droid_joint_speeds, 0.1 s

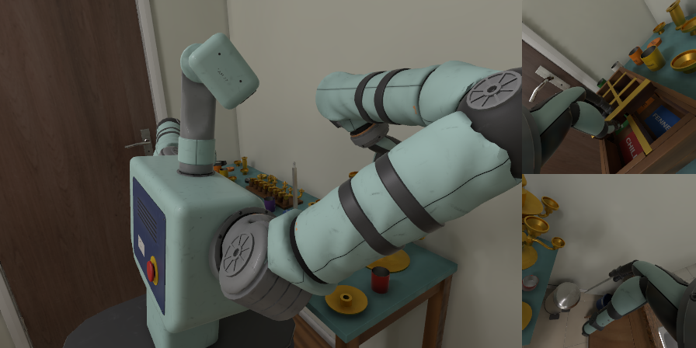R joints -35 139 87 129 144 -124 155, 360 -194 335, 0 -1 -100, 82 -57 1, 81, tips 13 -10 103, 18 89 104, 3 90 105. L joints 77 97 -119 63 75 -46 118, 360 823 63, 2 24 -97, -1 -97 -24, 4, tips 13 -32 104, 18 -48 105, 3 -49 105. Torso joints 206. Base. Camera -128 -545 580, 48 81 -33, 85 -52 -6

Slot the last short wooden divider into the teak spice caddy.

[0.00, 0.00, 0.00, 0.00, 0.00, 0.00, 0.00, 0.00, 0.000, 0.000, 0.000, 0.000, 0.000, 0.000, 0.000, 0.000, 0.000, -0.23, -0.18, 0.15, -0.60, 1.30, 0.19, -1.31, 1.00, 0.000, 0.000, 0.000, 0.000, 0.000, 0.000, 0.000, 0.000, 0.000, 0.000, 0.000, 0.000, 0.00]
